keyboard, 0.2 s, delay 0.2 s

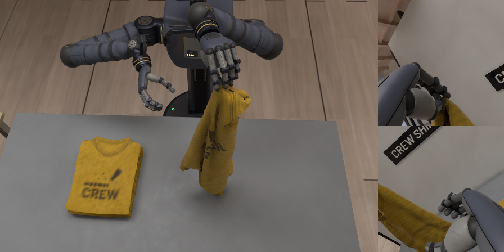R -118 926 618, 81 28 -51, -54 2 -84, 60, tips 15 10 125, 21 84 125, 4 84 125, -12 85 122, -28 87 109. L 49 634 456, 22 52 -82, -13 85 51, 0, tips 12 -43 123, 23 -52 126, 4 -55 125, -12 -49 122, -28 -50 109. Base. Camera 2179, -3 88 48, 100 4 0

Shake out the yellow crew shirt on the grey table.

R> d5 f7 s1 e2 j1 L> a2 f4 s2 q3
